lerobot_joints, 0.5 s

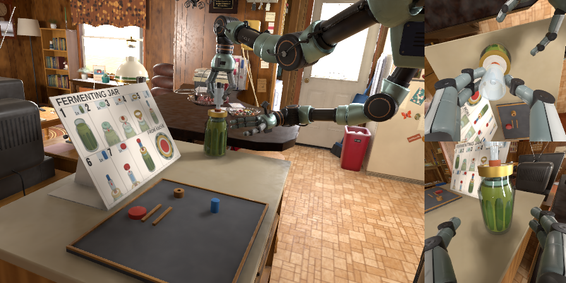R joints 11 -3 69 77 -54 -2, 595 -25 106, 54 81 -23, 83 -56 0, 115, tips 0 -67 145, 12 65 147, -12 65 147. L joints 55 -20 50 -13 -105 17, 649 52 236, 4 1 -100, -100 -7 -4, 27, tips 0 21 145, 12 -23 146, -12 -23 147. Torso joints 885. Base. Camera 6 908 399, 58 -75 -31, -78 -63 6
{"right_j1.pos": 10.8, "right_j2.pos": -2.9, "right_j3.pos": 69.5, "right_j4.pos": 77.5, "right_j5.pos": -54.1, "right_j6.pos": -2.4, "right_grip.pos": 91, "right_thumb_x.pos": 0.0, "right_thumb_y.pos": -66.9, "right_thumb_z.pos": 145.1, "right_index_x.pos": 11.5, "right_index_y.pos": 65.2, "right_index_z.pos": 146.7, "right_middle_x.pos": -11.5, "right_middle_y.pos": 65.4, "right_middle_z.pos": 146.8, "left_j1.pos": 55.5, "left_j2.pos": -20.1, "left_j3.pos": 50.2, "left_j4.pos": -12.9, "left_j5.pos": -104.8, "left_j6.pos": 16.8, "left_grip.pos": 21, "left_thumb_x.pos": 0.0, "left_thumb_y.pos": 21.1, "left_thumb_z.pos": 144.7, "left_index_x.pos": 11.5, "left_index_y.pos": -22.8, "left_index_z.pos": 146.2, "left_middle_x.pos": -11.5, "left_middle_y.pos": -23.3, "left_middle_z.pos": 146.5, "t1.pos": 885.1, "forward.pos": 0.0, "left.pos": 0.0, "turn_left.pos": 0.0}

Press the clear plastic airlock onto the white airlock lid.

{"right_j1.pos": 10.9, "right_j2.pos": -2.9, "right_j3.pos": 69.2, "right_j4.pos": 77.6, "right_j5.pos": -54.1, "right_j6.pos": -2.6, "right_grip.pos": 91, "right_thumb_x.pos": 0.0, "right_thumb_y.pos": -67.5, "right_thumb_z.pos": 145.3, "right_index_x.pos": 11.5, "right_index_y.pos": 66.0, "right_index_z.pos": 146.6, "right_middle_x.pos": -11.5, "right_middle_y.pos": 65.8, "right_middle_z.pos": 146.7, "left_j1.pos": 55.7, "left_j2.pos": -20.0, "left_j3.pos": 49.6, "left_j4.pos": -12.8, "left_j5.pos": -104.6, "left_j6.pos": 16.9, "left_grip.pos": 34, "left_thumb_x.pos": 0.0, "left_thumb_y.pos": 31.5, "left_thumb_z.pos": 145.0, "left_index_x.pos": 11.5, "left_index_y.pos": -32.4, "left_index_z.pos": 146.5, "left_middle_x.pos": -11.5, "left_middle_y.pos": -31.8, "left_middle_z.pos": 146.8, "t1.pos": 885.2, "forward.pos": -0.1, "left.pos": 0.0, "turn_left.pos": 0.0}
